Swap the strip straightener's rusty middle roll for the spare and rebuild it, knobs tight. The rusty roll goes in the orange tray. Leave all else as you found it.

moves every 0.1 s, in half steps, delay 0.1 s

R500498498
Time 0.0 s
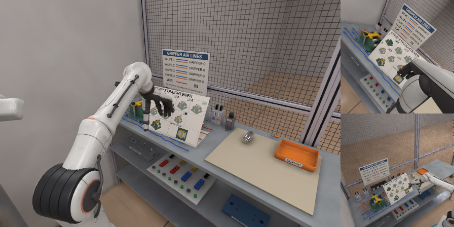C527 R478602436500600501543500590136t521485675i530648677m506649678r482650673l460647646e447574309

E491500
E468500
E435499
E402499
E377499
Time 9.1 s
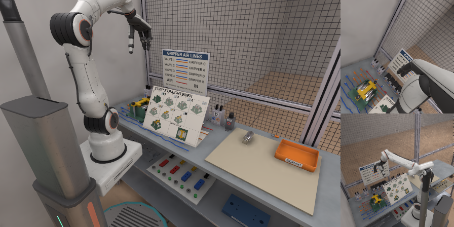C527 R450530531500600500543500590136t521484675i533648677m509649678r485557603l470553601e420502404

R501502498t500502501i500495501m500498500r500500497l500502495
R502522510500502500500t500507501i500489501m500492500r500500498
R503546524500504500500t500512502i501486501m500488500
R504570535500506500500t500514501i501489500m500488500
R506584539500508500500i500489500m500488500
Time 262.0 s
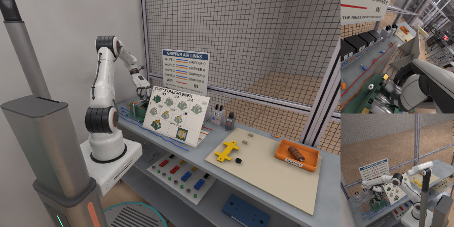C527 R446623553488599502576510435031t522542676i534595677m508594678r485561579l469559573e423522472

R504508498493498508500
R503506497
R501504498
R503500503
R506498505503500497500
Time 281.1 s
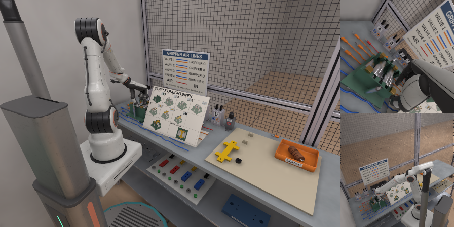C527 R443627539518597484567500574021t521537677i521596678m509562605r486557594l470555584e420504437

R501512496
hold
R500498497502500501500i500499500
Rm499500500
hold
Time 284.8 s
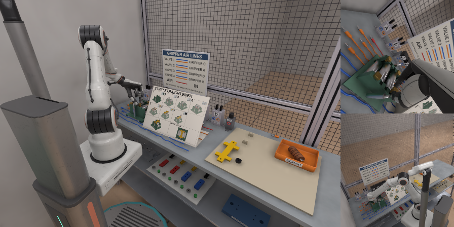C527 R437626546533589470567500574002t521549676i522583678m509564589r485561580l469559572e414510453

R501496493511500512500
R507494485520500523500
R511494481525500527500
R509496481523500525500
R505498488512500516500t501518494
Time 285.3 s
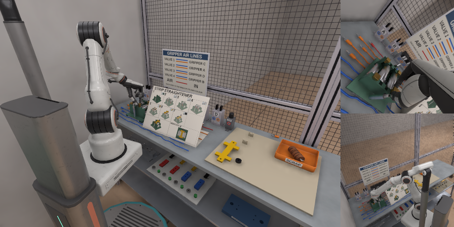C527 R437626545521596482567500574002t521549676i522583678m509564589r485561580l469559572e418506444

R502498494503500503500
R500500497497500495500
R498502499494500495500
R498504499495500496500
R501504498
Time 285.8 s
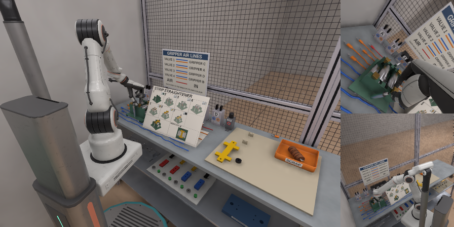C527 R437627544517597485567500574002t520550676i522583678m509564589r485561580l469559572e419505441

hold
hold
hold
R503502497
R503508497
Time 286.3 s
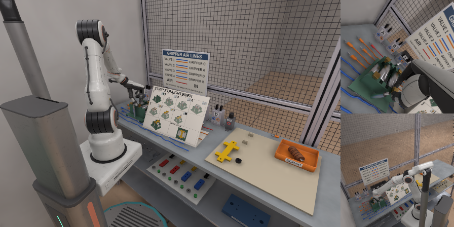C527 R437627544518597484567500574002t520550676i522583678m509564589r485561580l469559572e418505442

R501508498
R501506498
hold
R503500497
hold
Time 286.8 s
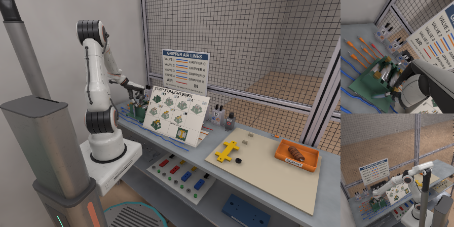C527 R437629544518597484567500574002t520549676i522583678m509564589r485561580l469559572e418506443

hold
Rt501509498i502490497
Rt500501500i500500501
Rt500499500i500501500
Rt500499500i499502500
Rt500499499i499503499
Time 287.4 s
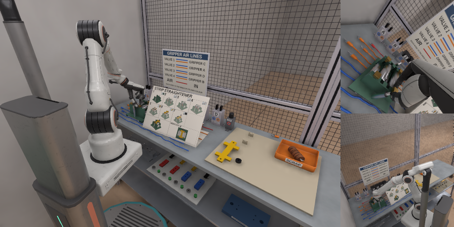C527 R437629544518597484567500574005t520547677i523583679m509564589r485561580l469559572e418506443

Rt500498500i499504500
Rt501492500i499511500m500499506r500497504l501498504
Rt501489500i499515500r501496505l500498504
Rt501493500i499516500m500499511r500497510l501497508
Ri499512500
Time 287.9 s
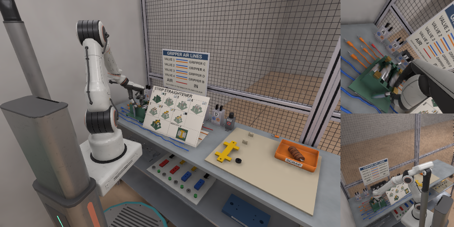C527 R437629544518597484567500574016t521540677i522591678m509563594r486558583l469557575e418506443

Ri499505500m499501506r500500506l501500505
Rm499500503r500500503l501500502
Ri500498500m500500503r500500503l500500503
Ri500497500m500500503
Ri500496500m500500503r500500502l500500502
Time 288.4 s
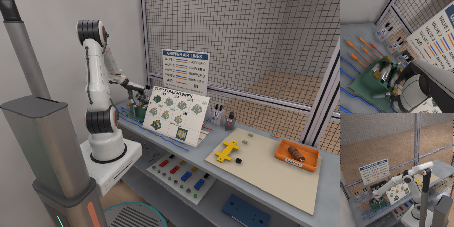C527 R437629544518597484567500574024t521537677i521602678m509562603r486557592l469556583e418506443

Ri500495500
Ri500495500
R500488497i500495500
R500468497i500495500
R499450502502500501500i500498500
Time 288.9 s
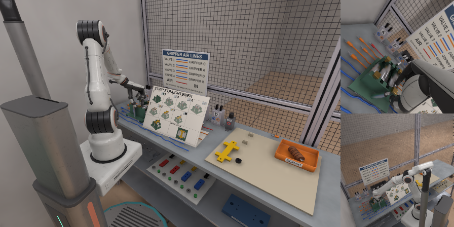C527 R437628544518597484567500574021t521537677i521596678m509562605r486557594l469556584e418506442

R493448505503500503500
R477460517506500508500i500501500
R456482536511500515500
R442496548516500519500
R441504550517500520500
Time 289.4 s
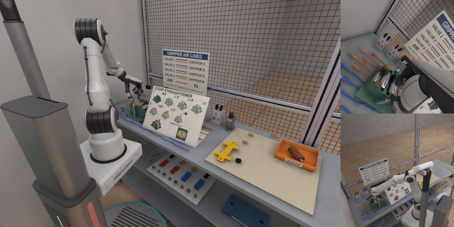C527 R430618551510599491567500574020t521537677i522596678m509562605r486557594l469556584e419504438

R453512539517500517500
R476528519509500511500
R492530503
R498516499503500503500
hold
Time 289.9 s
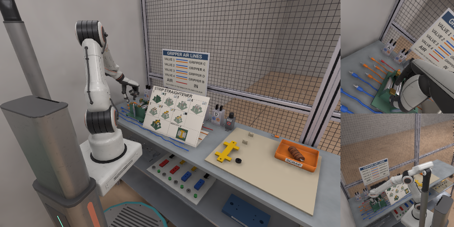C527 R420624558500600499567500574020t521537677i522596678m509562605r486557594l469556584e417506443

hold
hold
R503498497
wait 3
R501508498
R503520497
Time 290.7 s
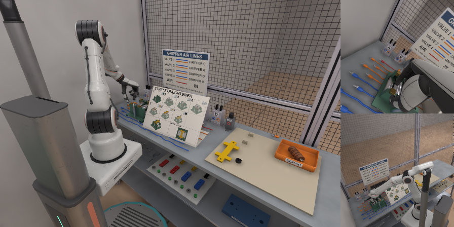C527 R420624558500600500567500574020t521537677i522596678m509562605r486557594l469556584e417506443

R503526497500502500500
R503522497
R501510496
R501502496
hold
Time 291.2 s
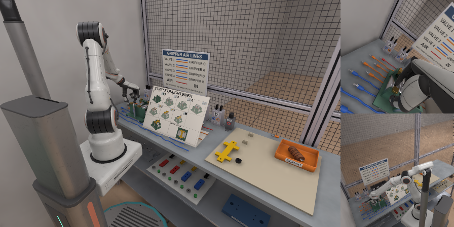C527 R421629558500600500568500574020t521537677i522596678m509562605r486557594l469556584e417507446

hold
Rt501506500i500494500
hold
Ri500494500
Rt500505500i500494500
Ri500494500
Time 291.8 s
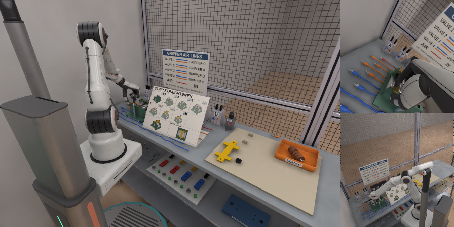C527 R421629558500600500568500574012t522543677i522590678m509562605r486557594l469556584e417507446

Rt499504500i500494500
Rt500505500i501493500
Rt500505500i501493500
Rt500501499i500497499
Rt500507498i501491497m500500499r500500498l501500499
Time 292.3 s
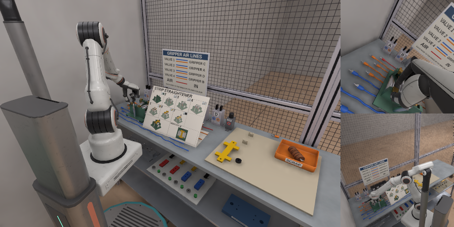C527 R421629558500600500568500574004t521547677i522584679m509562605r486557594l469556584e417507446

Rt501513495i502485494m500500495r500500496l501501496
Rt501518494i503481493r500500496
Rm500500495r500500496l501501496
Rt501518495m500500496r500500496l501501497
Rm500500496r500501496l501501497
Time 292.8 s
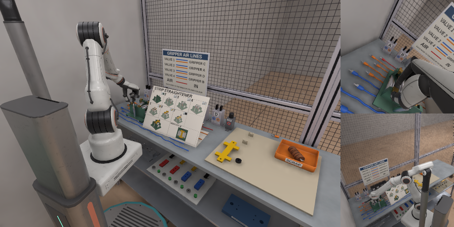C527 R421630558500600500568500574002t521549676i522582678m509562600r486557590l470557580e417507446

Rt502517495m500500496r500501496l500501497
Rm500500496r500501496l500500497
R501490498m500500496r500501496l500501497
R501476498m500500496r500501496l500501497
R503468497m500500496l500501497
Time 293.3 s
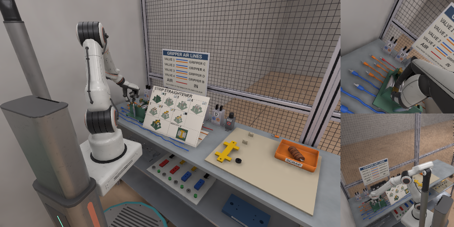C527 R421629558500600500568500574002t521549676i522582678m509563594r486558583l470558575e417507446

R503470497m500501496r499501498
R512480492505500507500
R530492484514500515500r499502499
R541500474519500521500
R538504472519500521500
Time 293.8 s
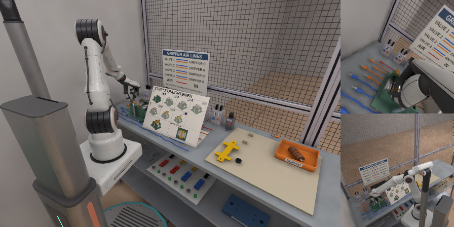C527 R423623557495600505568500574003t522549676i522582678m509564590r486559580l469559573e419505439

R526506480514500515500
R512510489
R504510495
R504504495
R505500494
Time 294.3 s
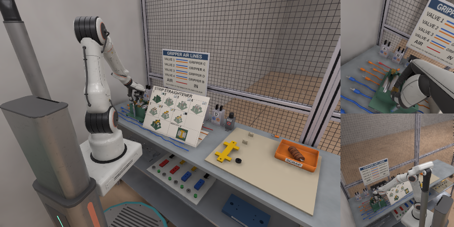C527 R428626554484598514567500574003t522549676i522582678m509564590r485560580l469559572e422503433

R507500492
R501498496495500493500
R493496502486500483500
R485498505477500475500
R485498505475500473500
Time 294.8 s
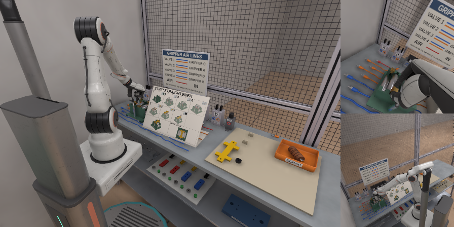C527 R429626553490599510568500574003t522549676i522582678m509564590r485560580l469559572e421503435

R487500502482500481500
R493500499
R500500497502500501500
R501500496506500505500
R501502496505500507500
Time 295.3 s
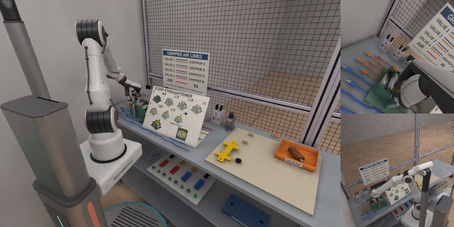C527 R427626553503600498568500573003t522549676i522582678m509564590r485560580l469559572e418505441

R501502498
R501502498502500501500
hold
hold
hold
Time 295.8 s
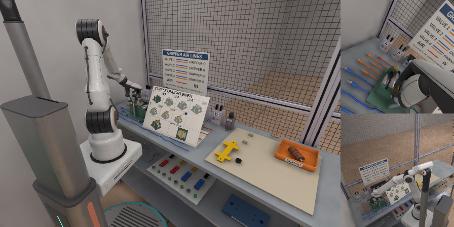C527 R426627553500600500568500573003t522549676i522582678m509564590r485560580l469559572e419505441

R503502497
R503506497
R501508498
R501506498
hold
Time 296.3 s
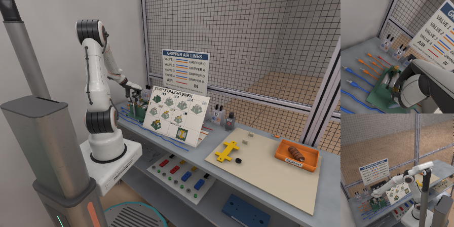C527 R426629553500600500568500574003t522549676i522582678m509564590r485560580l469559572e419505441

R503500497
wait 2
Rt501513496i502486495r500501499
Rt500504499i501495499r500500499
Rt500499500i500501500r500499500
Rt500499500i500502500r500499500
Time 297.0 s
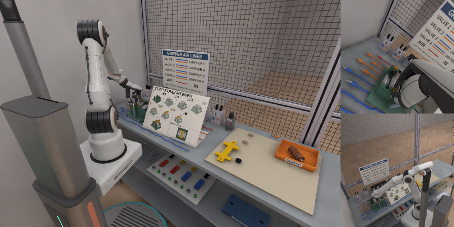C527 R427629553500600500568500574004t522547677i523582678m509564590r486561580l469559572e419505442

Rt500499500i499502500
Rt500498500i499503500r500501500
Rt500495500i499508500m500499502r500500502l500499502
Rt500488499i499515499m500501505r500497504
Rt500492500i499515499m500498509r500498508l501497507
